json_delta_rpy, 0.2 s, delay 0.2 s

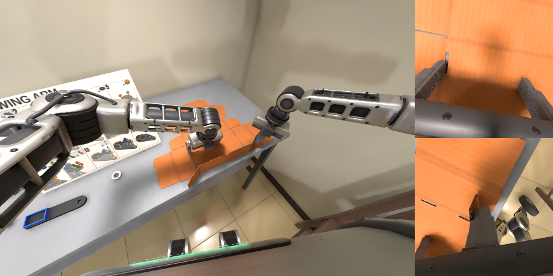R 427 -264 44, 7 15 -99, -57 -81 -16, 0. L 444 -39 17, 26 7 -96, 26 -96 0, 109. Base. Head -8 52. Camera 113 -11 493, 62 -9 -78, -14 -99 0

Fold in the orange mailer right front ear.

{"right": {"position": {"x": 2.8, "y": 14.9, "z": 1.0}, "rotation": {"roll": 1.0, "pitch": -1.1, "yaw": 7.8}}, "left": {"grip": 1.00}}
